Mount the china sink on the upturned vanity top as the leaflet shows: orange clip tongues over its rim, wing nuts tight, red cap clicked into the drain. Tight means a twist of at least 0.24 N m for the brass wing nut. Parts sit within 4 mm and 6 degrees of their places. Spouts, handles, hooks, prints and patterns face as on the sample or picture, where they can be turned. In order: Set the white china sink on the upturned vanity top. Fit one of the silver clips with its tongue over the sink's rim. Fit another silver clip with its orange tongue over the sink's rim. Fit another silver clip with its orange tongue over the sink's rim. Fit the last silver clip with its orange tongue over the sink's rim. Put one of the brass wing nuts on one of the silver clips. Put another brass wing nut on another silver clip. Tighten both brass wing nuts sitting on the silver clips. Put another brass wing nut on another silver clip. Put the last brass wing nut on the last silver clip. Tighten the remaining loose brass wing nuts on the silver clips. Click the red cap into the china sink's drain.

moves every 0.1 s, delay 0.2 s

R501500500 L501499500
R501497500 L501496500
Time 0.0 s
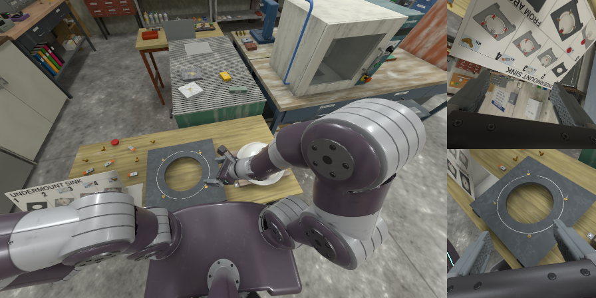C556 R488641315435571528540500592094e539536276 L366648277438550561435512425094e415551246 E496556

R501490501e500491500 L501490500e500491500
R501481501e500482500 L501481501e500482500
R501475500e501476498 L501475501e501476501
R501473500e502476496 L501473500e503475501
R501474500e501476498 L501474500e502475500
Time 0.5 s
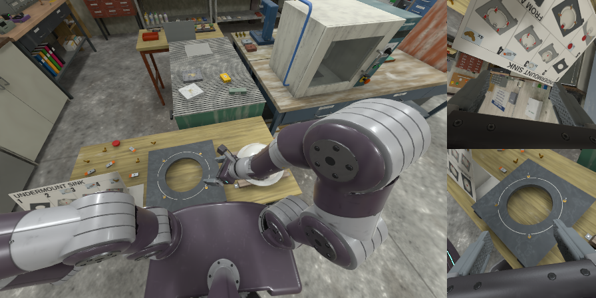C556 R488640315435571528540500592094e539537275 L366647277438550561435512425094e415551246 E496556

R501477501e500477501 L501476500e500477500
R501482500e497480505 L501481501e496481499
R501490501e496487507 L501489501e494489498
hold
hold
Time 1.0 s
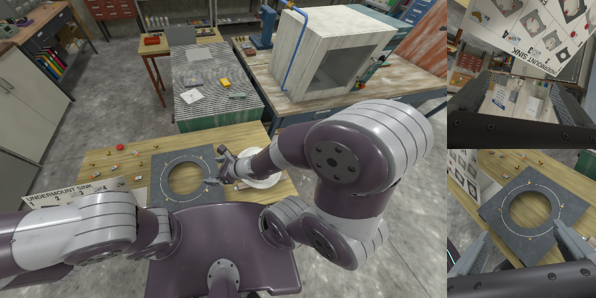C556 R488641315435571528540500592094e539537275 L366647277438550561435512425094e416551247 E496556

R501499500
hold
R502499500500500500488 L501499500500500500460
R506502503 L496503499494501501460
R512505508 L490509497487503501465
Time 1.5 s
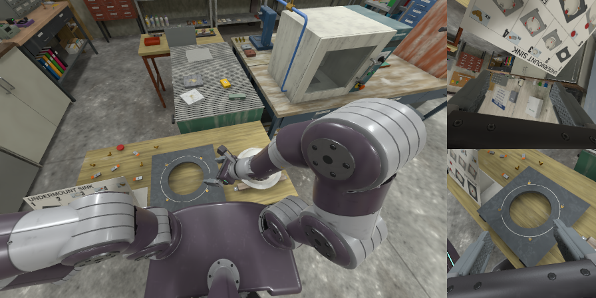C556 R488641315435571528540500592092e539536276 L366647277438550561435512425089e415550246 E496556

R523511515500501501500 L486512496482504501500
R534516522 L485512496481504501500
R542519527501502501500 L486511496480504501500
R545520528501502501500e521518536 L487511496480504500500e500498508
R545521528501502501500 L488509497481504499500
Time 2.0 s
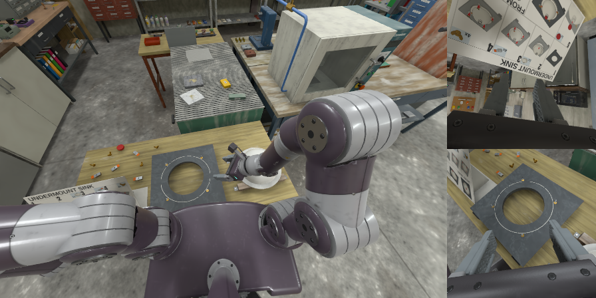C556 R498646322435570529541501591082e540538284 L360653276441563550431492428039e414550250 E496556

R544521527501502501500 L489508498481504498500
R544521527 L490507500481505498500
R545521528500502500500 L492507502482506497500
R545520528500502500500 L495505504483507496500
R544521528501502500500 L497504506483508495500
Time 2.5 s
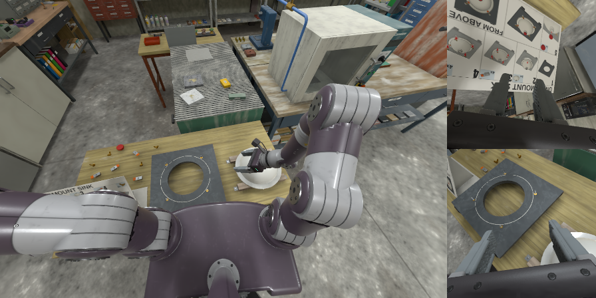C556 R520656336433568531543501590082e554548303 L353657275446579531424472441039e413548257 E496556

R544521528501502500500 L500504509483508493500
R544520527501502501500 L502503512484509493500
R537517523501502500500 L504502513488508493500
R528513517501502500500 L506500511492506494500
R521509513 L506500509494505495500
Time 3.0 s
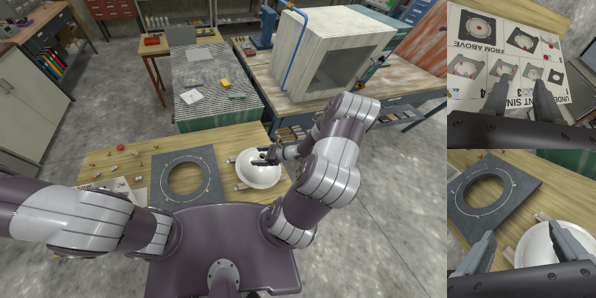C557 R542667349432566533545501589082e571561313 L352660279459590513414466463039e411548265 E496556

R519508512 L504499508495505496500
R521510513500501500500 L506500509495506495500
R529513517501502500500 L511500515494507492500e497498513
R535516521501502500500 L516498522493510490500
R531520518 L526497530494512486500
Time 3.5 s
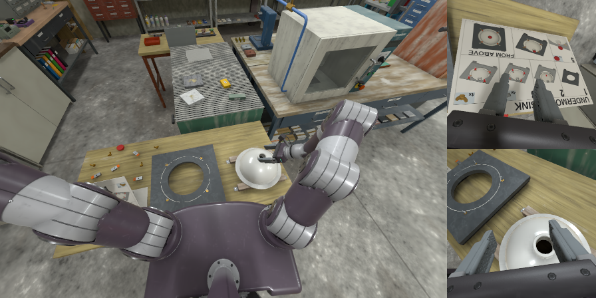C557 R552673356432565534546501589082e580569317 L355661284467594507408470474039e406545271 E496556

R524520515500501500500 L528493534495513486500
R513518508 L527495530496513486500
R504512502501501500500 L526495528498513487500
R499505498 L520495521499510490500
R499501498 L514496513500506493500
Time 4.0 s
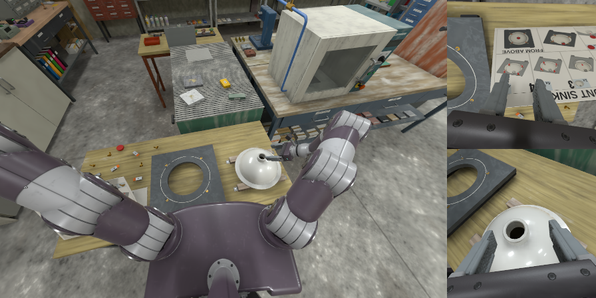C557 R565682364432564536548502588082e587582320 L366660298489599500401489495039e408545279 E496556

L507497506
hold
hold
hold
hold
hold
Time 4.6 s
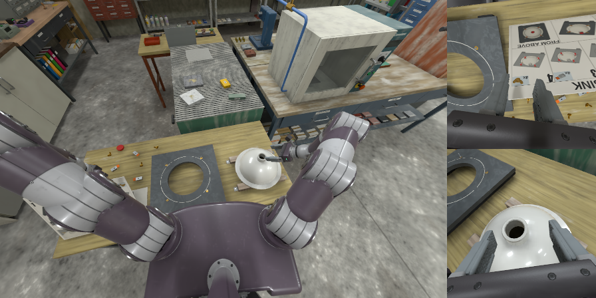C557 R565684364433564537548501588082e588583321 L373658305499600500400499505039e410545283 E496556

R500499498 L499499497
hold
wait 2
R496502499
R490506499
R483512499
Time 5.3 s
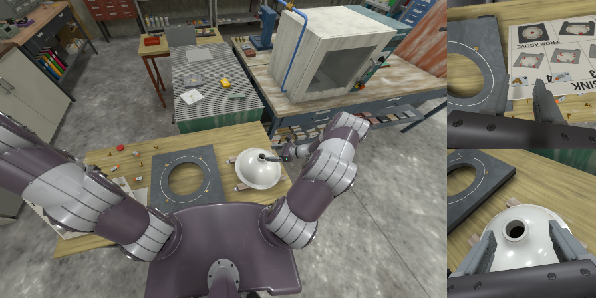C557 R565684364433564537548500588082e588583321 L373658305499600500400499505039e409545282 E496556

R479516499
R481519500
R487520502
R493518501
R498514499
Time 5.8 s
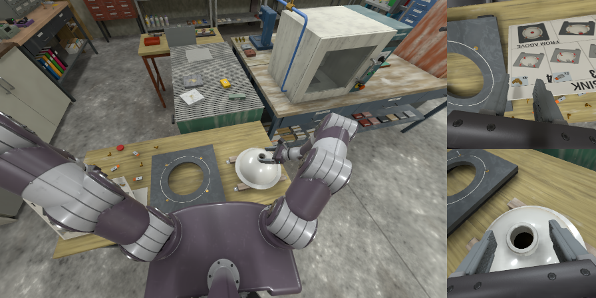C557 R557691364433564537548501588082e585588324 L373658305499600500400499505039e410545282 E496556

R500508499
hold
R501499499500500500500
hold
hold
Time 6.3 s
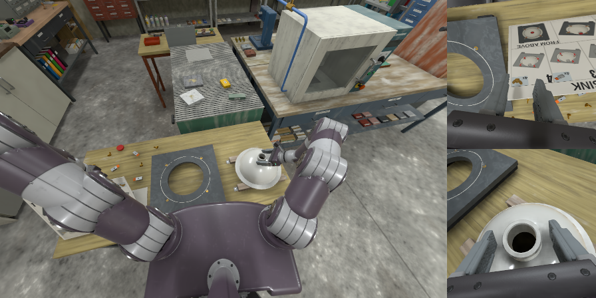C557 R555697364433564537548501588082e584594326 L373658304499600500400499505039e409545282 E496556

R500499500500500500460
R500499500500500500460
R500499499500500500460
R500500498500500500490
R500500498500500500490
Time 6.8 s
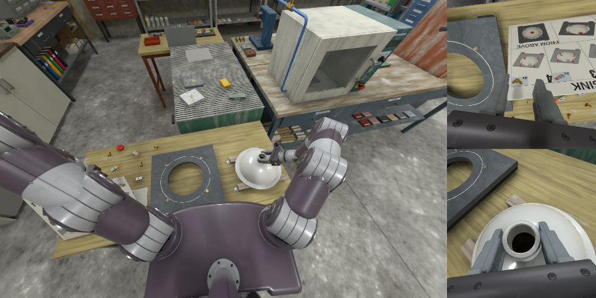C557 R555697365432564536548501588053e584594326 L373658305499600500400499505039e410545282 E496556

R500500498500500500490
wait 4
R500499499
R500498499
R500494499
R500488499
R500479499
R499473499
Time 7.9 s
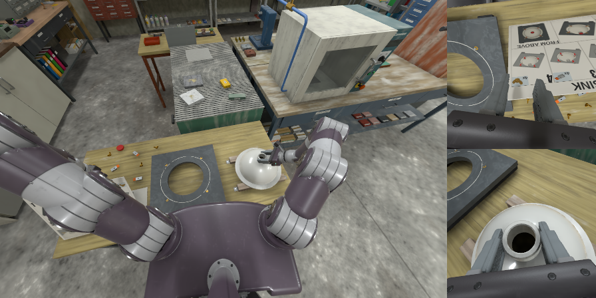C557 R555697364433564536548501588053e584593325 L373658304499600500400499505039e409545282 E496556

R498467497
R495467496501500501500
R489470497
R481476497
R474481495
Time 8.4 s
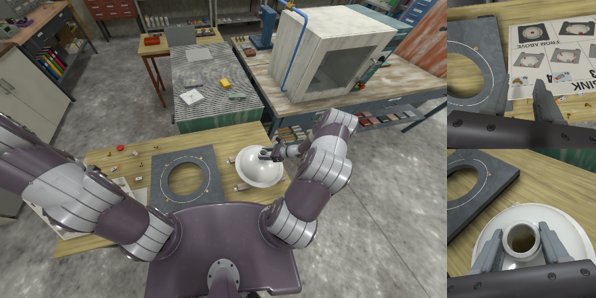C557 R553685363433565536549502587053e581582323 L373658304499600500400499505039e409545282 E496556

R467486492
R459491490
R454493489
R449494488
R447495488
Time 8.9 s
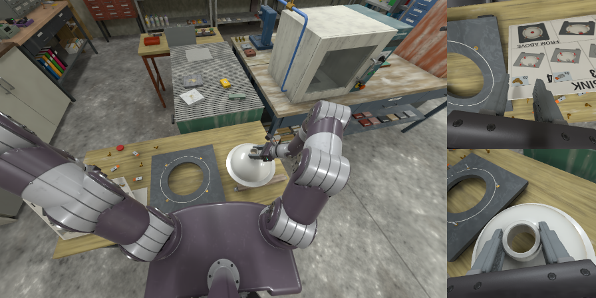C557 R537679361434565538550500587053e571575323 L373658304499600500400499505039e409545282 E496556

R445495488
R445494487
R444494487
R445494487
R445494488
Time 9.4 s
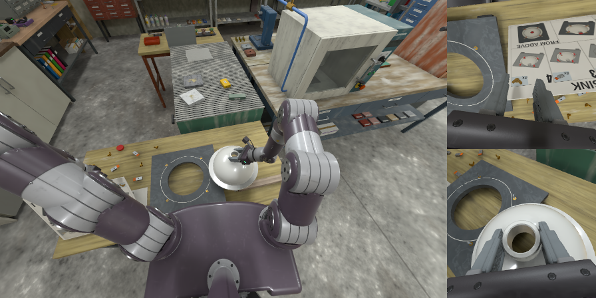C557 R509679357434565538550500587053e550573324 L373658304499600500400499505039e410545282 E496556

R445494488
R445494488
R446494488
R446493489
R446493489
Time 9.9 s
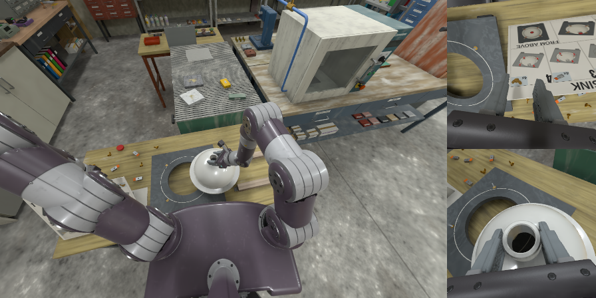C557 R481680352435566537550500587053e526573320 L373658304499600500400499505039e410545282 E496556

R447493489e463503487 Le499501500
R449492489
R454492491
R459492492
R468493493
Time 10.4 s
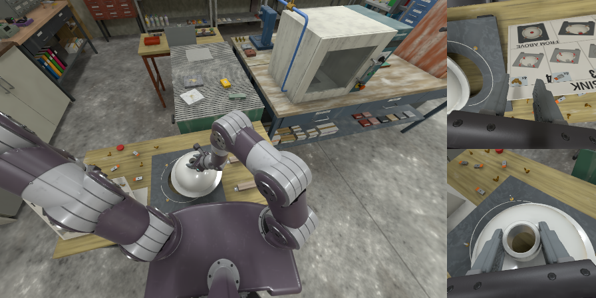C557 R454680347435566537549500587053e506574312 L373658304499600500400499505039e411545282 E496556

R475492494
R483492496
R488492497
R494493498
R498494498
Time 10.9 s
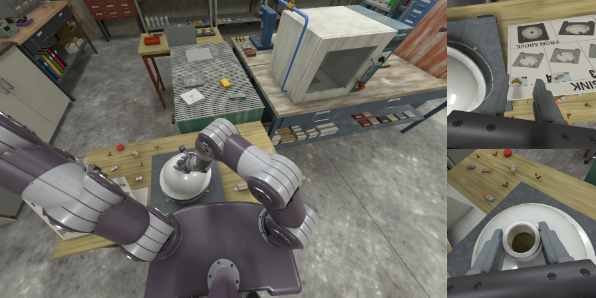C557 R440680345434566536548501587053e498576307 L373658304499600500400499505039e411545282 E496556

hold
hold
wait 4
R503495498
hold
hold
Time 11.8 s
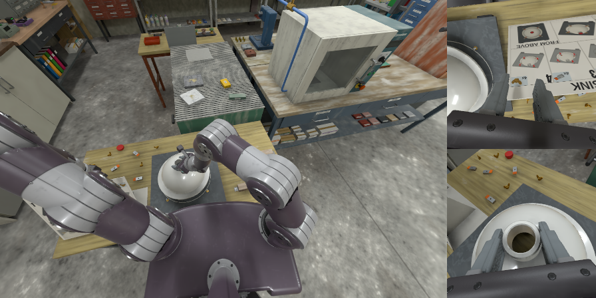C557 R438679345434566536548501588053e497577306 L373658304500600500400500505039e411545282 E496556

hold
R502495498
R502498498
R501503499
R501508499
R501510498e499517499 Le499501501
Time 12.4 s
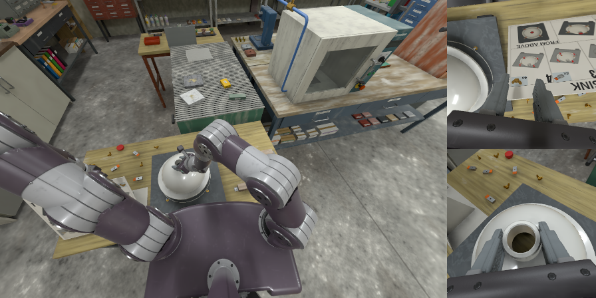C557 R438680345433565536548500588053e497577307 L373658304500600500400500505039e411545282 E496556

R502512497e501519498 Le499501501
R502510497e501517498 Le499501501
R504509497500500500500e500515499 Le499501502
R504505498e500510500
R503500498e499506501
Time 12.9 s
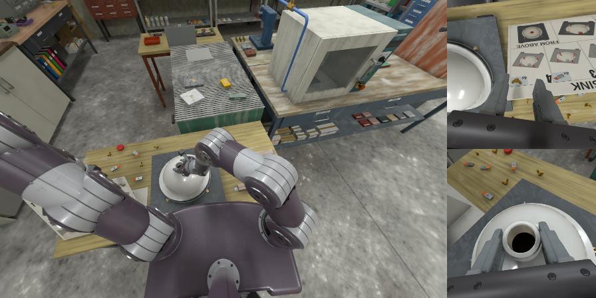C557 R438689345433565536548500588053e496585307 L373658304499600500400499505039e411545282 E496556

Re499501499
R502495498
R502495498
hold
hold
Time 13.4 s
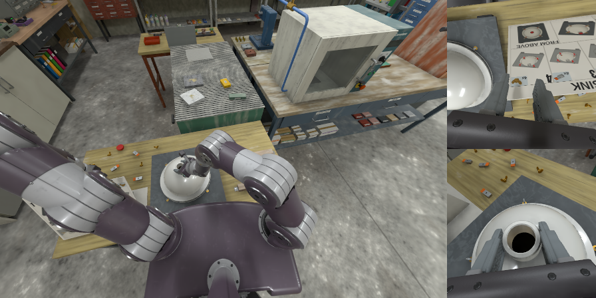C557 R438690345433565536548501588053e496588307 L373658304500600500400500505039e411545282 E496556

R502496498
R502498498
R503499498
R503500498
R502499498
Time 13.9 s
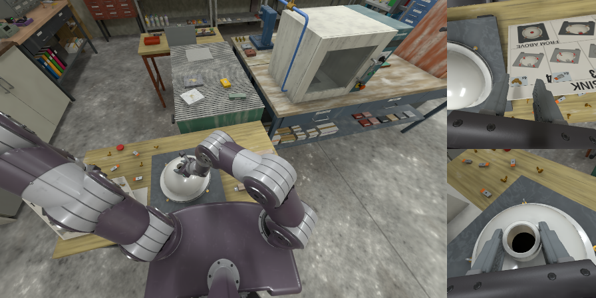C557 R438691345433565536548500588053e496588307 L373658304500600500400500505039e411545282 E496556

R501499499
hold
hold
hold
hold
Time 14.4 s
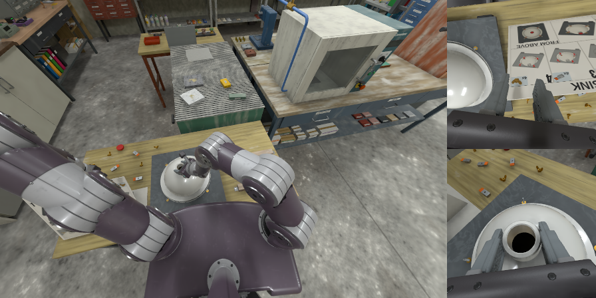C557 R438693345433565537548500588053e496590307 L373658304500600500400500505039e411545282 E496556

hold
R502497498
R502498498e502505498 Le498501501
hold
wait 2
R502496499500500501500
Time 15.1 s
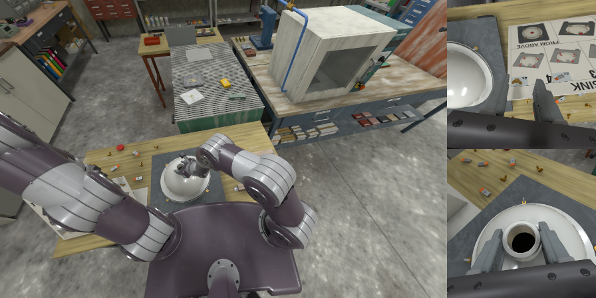C557 R437693345433565537548500588053e496591307 L373658304500600500400500505039e411545282 E496556

hold
hold
hold
R502495498
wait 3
R503495498
hold
hold
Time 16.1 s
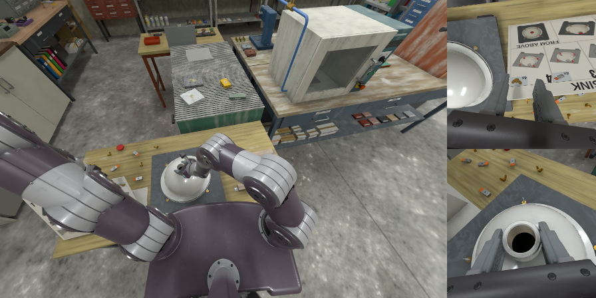C557 R438693345433565537548500588053e497591307 L373658304500600500400500505039e411545282 E496556

hold
R500499499500500500528
hold
R503501497
hold
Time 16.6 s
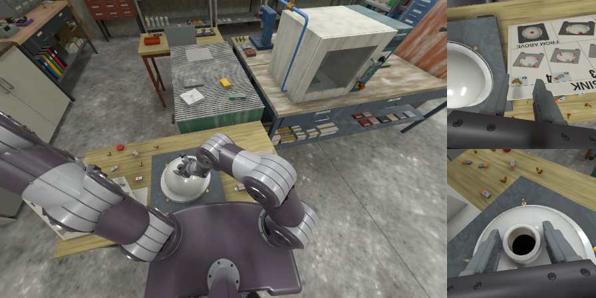C557 R437692346433564537548500588079e496591307 L373658304499600500400499505039e411545282 E496556

hold
hold
hold
hold
hold
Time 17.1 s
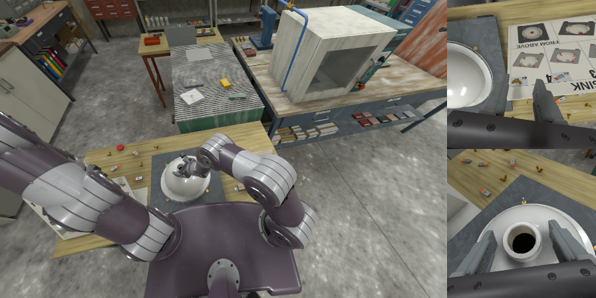C557 R438693345433565537548500588081e496591307 L373658305500600500400500505039e411545282 E496556

R501493499
R500486500499500500500
R501475502
R506469506498499500500
R519477518495498500500
R533491530492497500500
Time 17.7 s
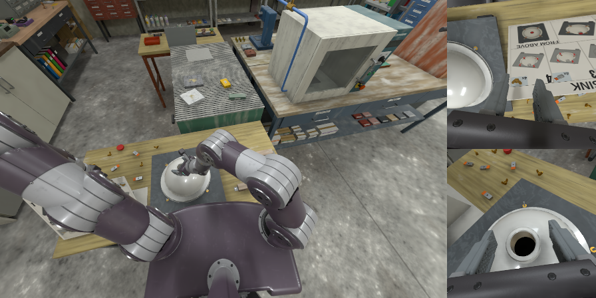C557 R438686346433565536548501588081e498586306 L373658305500600500400500505039e411545282 E496556

R544501534491497498500
R549504531491497496500
R553506526491498495500
R555507521492499494461
R556508517492500492500
